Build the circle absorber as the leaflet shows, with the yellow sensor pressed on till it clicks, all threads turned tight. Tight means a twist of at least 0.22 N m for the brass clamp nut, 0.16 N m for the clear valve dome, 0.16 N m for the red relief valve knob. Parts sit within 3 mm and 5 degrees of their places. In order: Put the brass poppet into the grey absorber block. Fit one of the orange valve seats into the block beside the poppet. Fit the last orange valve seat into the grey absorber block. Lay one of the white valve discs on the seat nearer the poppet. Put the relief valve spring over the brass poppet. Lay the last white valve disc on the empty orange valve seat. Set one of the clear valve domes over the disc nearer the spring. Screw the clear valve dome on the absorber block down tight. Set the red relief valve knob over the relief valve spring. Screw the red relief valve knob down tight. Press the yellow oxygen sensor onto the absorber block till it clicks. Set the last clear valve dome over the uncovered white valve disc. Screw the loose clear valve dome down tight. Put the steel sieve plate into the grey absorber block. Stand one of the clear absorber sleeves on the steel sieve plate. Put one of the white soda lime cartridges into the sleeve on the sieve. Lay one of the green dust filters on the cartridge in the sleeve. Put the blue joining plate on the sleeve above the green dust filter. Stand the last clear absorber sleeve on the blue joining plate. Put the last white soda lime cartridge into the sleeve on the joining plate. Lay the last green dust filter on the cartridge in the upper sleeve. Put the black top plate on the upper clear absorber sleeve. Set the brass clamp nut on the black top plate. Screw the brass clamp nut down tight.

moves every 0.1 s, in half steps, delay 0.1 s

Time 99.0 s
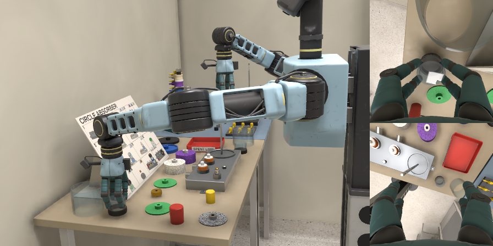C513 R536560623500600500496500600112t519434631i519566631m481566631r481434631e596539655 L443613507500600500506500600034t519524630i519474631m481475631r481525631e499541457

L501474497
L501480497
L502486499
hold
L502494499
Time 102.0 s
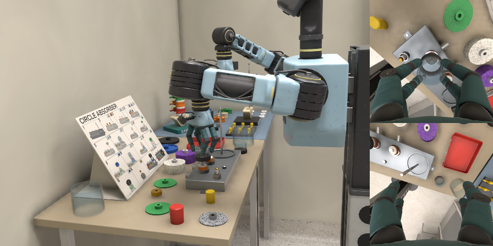C513 R536560623500600500496500600112t519434631i519566631m481566631r481434631e596539655 L508596561500600500441500581034t519525630i519475631m481475631r481525631e499528486

Li501513496m501513496r501487496
hold
L501500497500498500500
hold
L500504496
L500506496
L501510497
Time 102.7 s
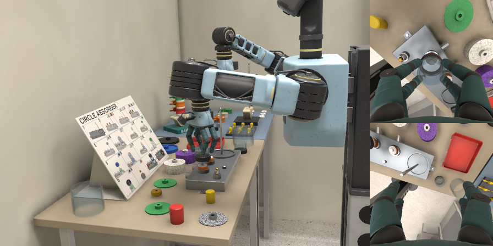C513 R536560623500600500496500600112t519434631i519566631m481566631r481434631e596539655 L508596561500600500441500581034t519525630i519475631m481475631r481525631e499529486

L501512497
L501512497
L501512497
L501512497
L501512497
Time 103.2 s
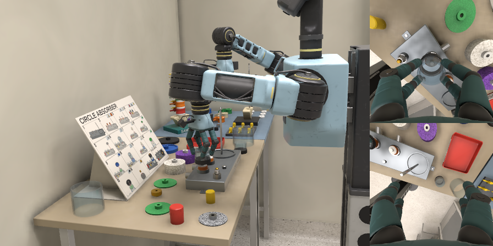C513 R536560623500600500496500600112t519434631i519566631m481566631r481434631e596539655 L508599561500600500441500581034t519525630i519475631m481475631r481525631e499530486

L501512497
L501512497i501513496m501513496r501487496
L502512499i501513496m501513496r501487496
L503512497i501513496m501513496r501487496
L503512497i501513496m501512496r501487496
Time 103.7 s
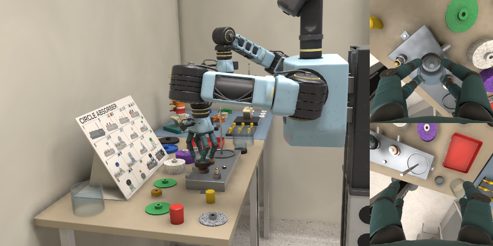C513 R536560623500600500496500600112t519434631i519566631m481566631r481434631e596539655 L508602561500600500441500581034t519525630i519475630m481475631r481525631e499531487

L503512497i501513497m501512497r501487497
L501510497i501513497m501512497r501487497
L501508497i501513497m501512497r501487497
L501508497i501513496m501513496r501487496
L502506499i501513496m501513496r501487496
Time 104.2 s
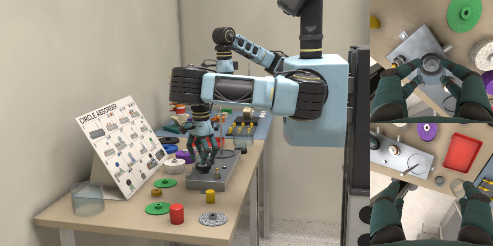C513 R536560623500600500496500600112t519434631i519566631m481566631r481434631e596539655 L508604561500600500441500581034t519525630i519475631m481475631r481525631e499532487

L502506499t499491498i501514496m501514496r501486496
L501506497i501514496m501514496r501486496
L501508497t499492499i501513497m501513497r501487497
L501510497t500491498i501515496m501515496r501485496
L501498497t500489498i501517495m501517495r501483495
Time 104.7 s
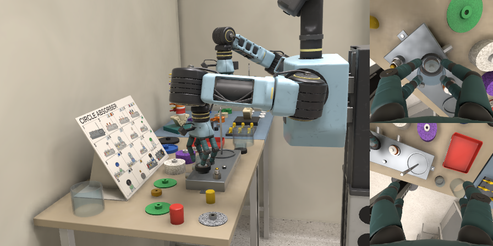C513 R536560623500600500496500600112t519434631i519566631m481566631r481434631e596539655 L508605561500600500441500581033t518525630i519475631m481475631r481525631e499533487

Li501517495m501517495r501483495
Li501517495m501516495r501483495
Li501517495m501517495r501483495
Li501517495m501517495r501483495
Li501517495m501517495r501483495
L501500497500526500500t499492498i502513496m502512496r502487496
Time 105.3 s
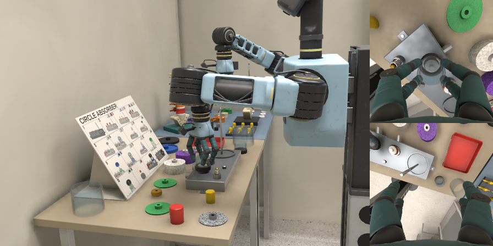C513 R536560623500600500496500600112t519434631i519566631m481566631r481434631e596539655 L508605561500600500441500581033t519525631i519475631m481475631r481525631e499532487

L501500497500570500500i502513496m502512496r502487496
L501500497500610500500i502513496m502513496r502487496
L503500497500634500500i502514496m502514496r502486496
L503500497500642500500t500490497i502516495m502516495r502484495
L503500497500644500500t500489497i502518494m502518495r502482495
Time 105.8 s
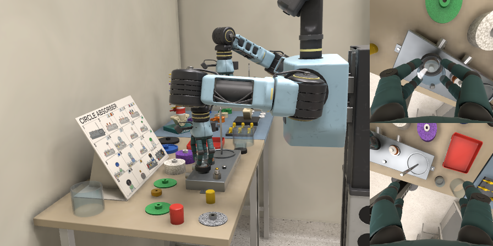C513 R536560623500600500496500600112t519434631i519566631m481566631r481434631e596539655 L508605561500600500487500599033t518525631i519475631m481475631r481525631e499534487

L501500497500644500500t500488497i501519494m502519494r502481494
L501500497500644500500i501519494m502519494r502481494
L501500497500644500500i502519494m502519494r502481494
L501500497500644500500i502519494m502519494r502481494
L501500497500644500500i502519494m502519494r502481494
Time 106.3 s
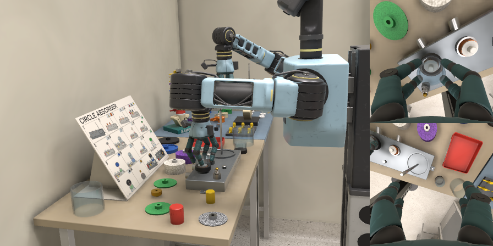C513 R536560623500600500496500600112t519434631i519566631m481566631r481434631e596539655 L508605561500600500579500562033t519524631i519475630m481475631r481524631e499536487

L501500497500644500500i502519494m502519494r502481494e500500500
L501500497500644500500i502519494m502519494r502481494
L501500497500646500500i502519494m502519494r502481494
L501500497500646500500i502519494m502519494r502481494
L501500497500644500500i502519493m502519494r502481494
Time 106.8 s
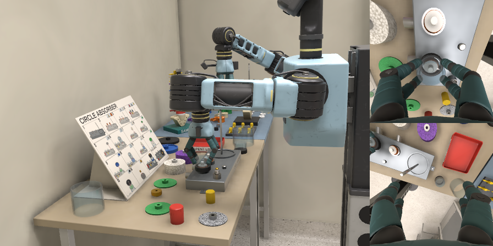C513 R536560623500600500496500600112t519434631i519566631m481566631r481434631e596539655 L508605561500600500589500454033t519524631i519475630m481475631r481524631e498536486

L501500497500644500500i502519493m502519494r502481494
L501500497501644502500i502519493m502519494r502482494
L501500497501620502500i502519494m502519494r502482494
L501500497500576500500i502519494m502519494r502481494
Li502519494m502519494r502481494
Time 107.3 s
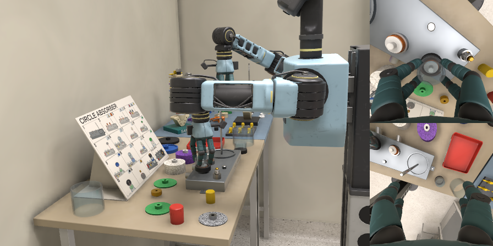C513 R536560623500600500496500600112t519434631i519566631m481566631r481434631e596539655 L508605561500600500519500402033t519524631i519475630m481475631r481524631e498537486

Lt499491497i502516495m502516495r502485495
Lt499493498i502513496m502512497r502488497
Li502513496m502512497r502488497
Lt500494499i501510498m501509498r501490498
Lt500498499i500504499m500503499r500497499
Lt500501500i500499500m500499500r500501500
Lt500503500i500497500m500497500r500503500
Lt500505500i500495500m500495500r500505500
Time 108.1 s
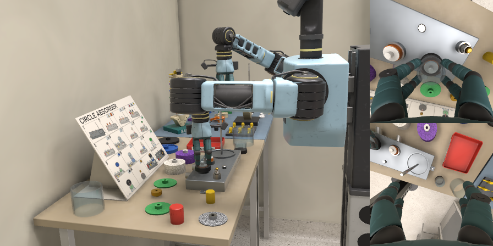C513 R536560623500600500496500600112t519434631i519566631m481566631r481434631e596539655 L508605561500600499504499400037t519526630i519473631m481473631r481526631e498538487

Lt500508500i500492500m500492500r500509500
Li500492500
Li500496500r500505500
L503498497501494502500m500498500
L503498497501454502500
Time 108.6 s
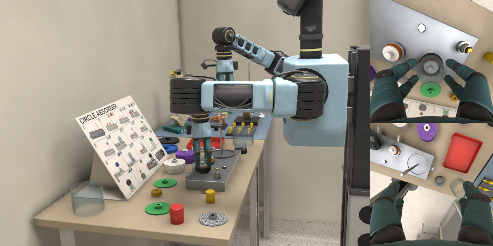C513 R536560623500600500496500600112t519434631i519566631m481566631r481434631e596539655 L508606561500600499505499400052t519534630i519466631m481466631r481534631e498538486

L501498497500410500500
L502500499500376500500e501494502
L502500499500362500500
L501500497500356500500
L501498497500354500500
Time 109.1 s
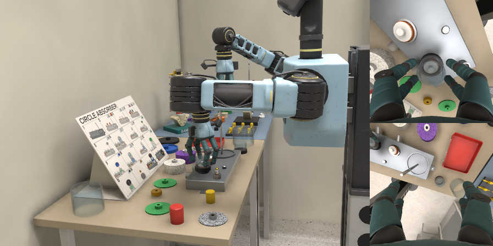C513 R536560623500600500496500600112t519434631i519566631m481566631r481434631e596539655 L508606561500600499575499434052t519534630i519466631m481466631r481534631e499537487

L501498497500354500500
L501500497501356502500
L501500497501356502500
L503500497501356502500e501490502
L501498497500354500500
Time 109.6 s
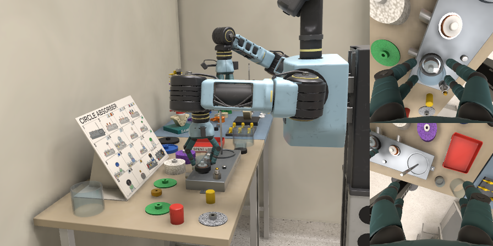C513 R536560623500600500496500600112t519434631i519566631m481566631r481434631e596539655 L508606561500600500595500531052t519534630i519466631m481466631r481534631e499536487

L501498497500354500500
L501498497500354500500
L503500497500356500500
L504500498500356500500
L502500499500356500500
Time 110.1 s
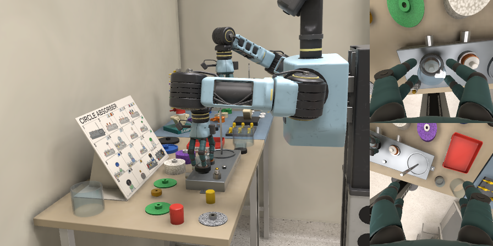C513 R536560623500600500496500600112t519434631i519566631m481566631r481434631e596539655 L508606561500600499521500598052t519534630i519466631m481466631r481534631e499535487

L502498499500354500500e502490504
L501498497500354500500
L501498497500356500500
L501498497500356500500
L501500497500356500500
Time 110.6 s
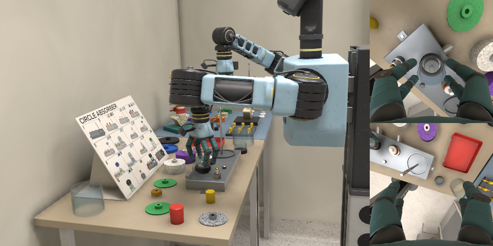C513 R536560623500600500496500600112t519434631i519566631m481566631r481434631e596539655 L508605561500600500426500568052t519534630i519466631m481466631r481534631e499533487

L503500497500354500500
L503500497500354500500
L501498497500356500500e503486507
L501498497500356500500
L501498497500356500500
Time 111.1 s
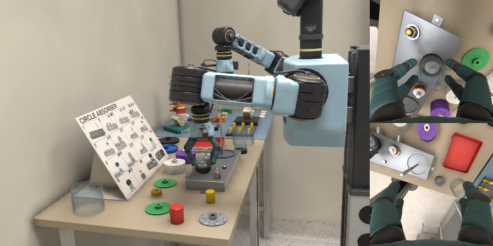C513 R536560623500600500496500600112t519434631i519566631m481566631r481434631e596539655 L508606561500600500402500480052t519534630i519466631m481466631r481534631e499532487

L504500498500354500500
L501500497500362500500
L501498497500402500500
L501498497500446500500
hold
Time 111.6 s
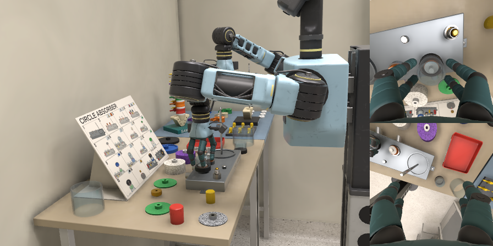C513 R536560623500600500496500600112t519434631i519566631m481566631r481434631e596539655 L508605561500600500458500409052t519534630i519466631m481466631r481534631e500529488

Lt500494500i500506500m500506500r500494500
Lt500499500i500502500m500502500r500498500
Lt500495500i500508499m500509499r500491499
Lt500496500i500504500m500505500r500495500
L501500497
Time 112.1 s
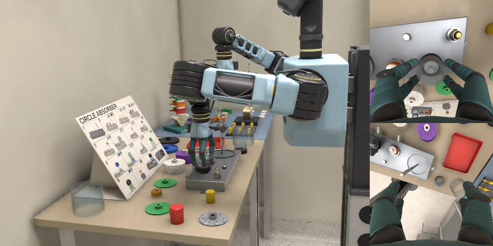C513 R536560623500600500496500600112t519434631i519566631m481566631r481434631e596539655 L508605561500600500460499408042t519530630i519471630m481472631r481528630e500529488

Lt500496501i500504501m500500501r500496501
Lt500496501r500496501
Lt500496500i500504500m500499500r500501500
Li500505499m500507499r500494499
Lt500493497i500513496m500515496r500486496
Lt500493498i500515496m500516496r500485496
Lt500493498m500513497
hold
